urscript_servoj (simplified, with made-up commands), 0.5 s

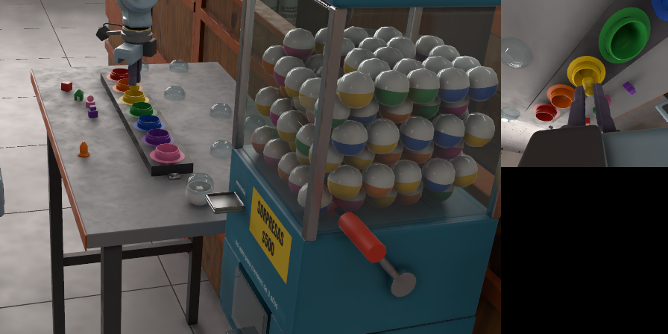R joints -41 39 -16 103 3 47 40, 504 257 75, 0 0 -100, -58 -82 1, 12. Torso joints 540. Base. Camera 111 -1442 703, 34 83 -43, 94 -34 8
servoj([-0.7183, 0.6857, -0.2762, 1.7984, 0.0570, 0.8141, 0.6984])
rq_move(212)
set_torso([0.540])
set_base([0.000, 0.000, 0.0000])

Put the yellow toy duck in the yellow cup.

servoj([-0.7197, 0.6921, -0.2752, 1.7915, 0.0586, 0.8139, 0.7009])
rq_move(220)
set_base([0.000, 0.000, -0.0001])
